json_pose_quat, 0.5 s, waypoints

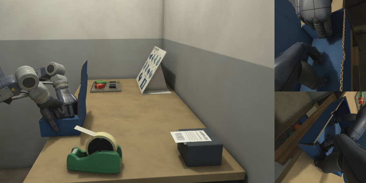R 530 -125 36, 38 -19 -91, -1 98 -21, 15, tips 18 40 124, 23 70 125, 6 69 124, -10 40 64, -21 40 57. L 537 5 17, 0 0 -100, -56 83 0, 37, tips 15 -19 124, 23 -70 125, 6 -71 125, -10 -40 64, -21 -39 58. Base. Camera 768 -1007 422, 8 96 -27, 100 -9 -1
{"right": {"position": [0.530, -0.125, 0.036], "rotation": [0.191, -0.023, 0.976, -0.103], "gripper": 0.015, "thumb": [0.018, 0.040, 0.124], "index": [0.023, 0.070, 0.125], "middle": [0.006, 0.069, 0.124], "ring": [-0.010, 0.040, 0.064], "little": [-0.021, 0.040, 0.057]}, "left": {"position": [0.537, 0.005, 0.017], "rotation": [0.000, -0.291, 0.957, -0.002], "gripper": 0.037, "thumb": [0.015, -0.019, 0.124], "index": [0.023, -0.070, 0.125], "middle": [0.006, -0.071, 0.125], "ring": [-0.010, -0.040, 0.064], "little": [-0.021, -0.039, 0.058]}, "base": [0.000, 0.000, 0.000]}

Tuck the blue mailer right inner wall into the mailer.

{"right": {"position": [0.532, -0.126, 0.037], "rotation": [0.189, -0.013, 0.982, -0.026], "gripper": 0.000, "thumb": [0.022, 0.081, 0.099], "index": [0.021, 0.050, 0.119], "middle": [0.006, 0.051, 0.117], "ring": [-0.010, 0.041, 0.058], "little": [-0.021, 0.041, 0.053]}, "left": {"position": [0.535, 0.005, -0.001], "rotation": [-0.003, -0.290, 0.957, 0.000], "thumb": [0.015, -0.021, 0.124], "index": [0.024, -0.073, 0.125], "middle": [0.006, -0.073, 0.125]}, "base": [0.001, 0.000, 0.000]}
